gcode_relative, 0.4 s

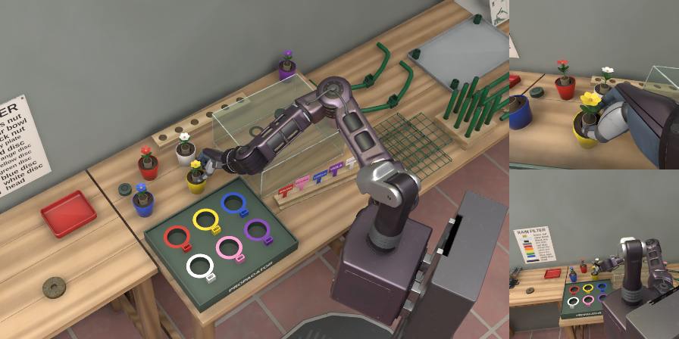R 582 -126 65, 40 44 -81, 76 -65 2, 10, tips 12 23 104, 13 53 105, 5 37 59, -8 34 52, -18 33 47. Base. Camera -3 774 1511, 25 -55 -80, -89 -46 3

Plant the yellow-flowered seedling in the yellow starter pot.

G91 G1 X0.0 Y0.0 Z0.0 A0.0 B0.0 C0.0 S12.9
M100 (thumb) -0.2 -6.6 0.8
M100 (index) -0.3 6.4 1.1
